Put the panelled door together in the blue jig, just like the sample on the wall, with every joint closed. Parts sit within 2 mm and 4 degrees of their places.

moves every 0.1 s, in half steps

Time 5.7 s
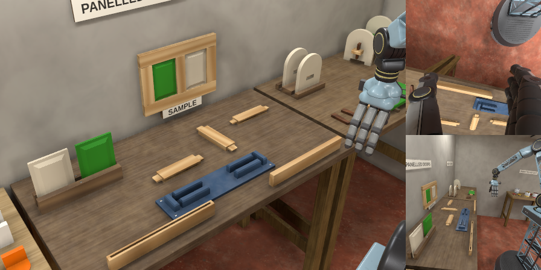C534 R622680518500600499436500423152t500408676i530590678m500590678r470590678e626543423

hold
R490500498500504500500t500503500i500497500m500497500r500497500
R474500498502510500500t500507500i500493500m500493500r500493500
R448498496502518498500t500510500i500490500m500490500r500490500
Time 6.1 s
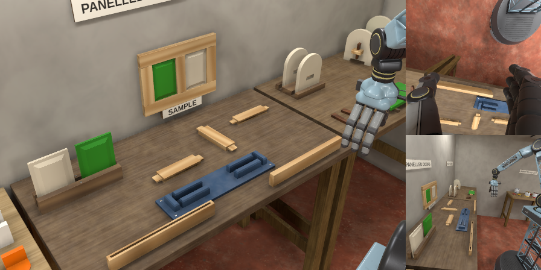C534 R619680518500600500432500427148t500413677i530585679m500585679r470585679e625543423

R420498493502528498500t500510499i500490499m500490499r500490499
R400500489502536500500t500509499i500490499m500490499r500490499
R390500489504540500500t500508500i500490500m500490500r500490500
R390502487504542500500t500507500i500490500m500490500r500490500
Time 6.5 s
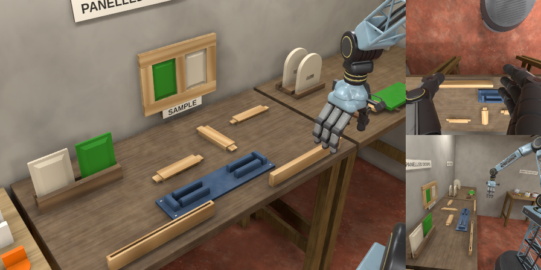C534 R598681515501600502415502447125t500424676i530572678m500572678r470572678e614540423

R388506485504540500500t500507500i500489500m500489500r500489500
R388508483504540500500t500507500i500489500m500489500r500489500
R390510481502540502500t500507499i500489500m500489500r500489500
R390510479502538502500t500508499i500489500m500489500r500489500
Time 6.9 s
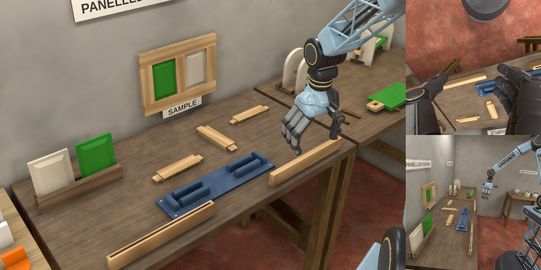C534 R575682512503600504403503475103t500432676i530558678m500558678r470558678e601539424

R392514479504538502500t500509500i500488500m500488500r500488500
R392516477504538502500t500509500i500495500m500495500r500495500
R392518475504538504500t500510500i500495500m500495500r500495500
R394520473502536504500t500510500i500496500m500496500r500496500
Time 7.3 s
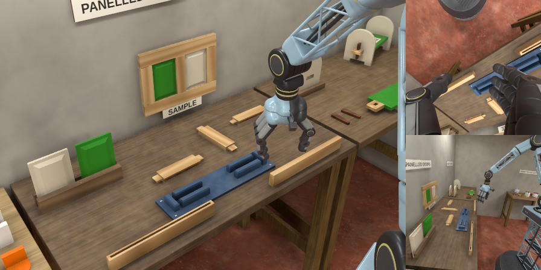C534 R552686507503600506400503502085t500442676i530550678m500550678r470550678e590539425

R394522471502536504500t500510500
R396526471502536504500t500502500
R396528469502534504500t500509499i500493499m500493499r500493499
R398530467502534504500t500502500i500499500m500499500r500499500
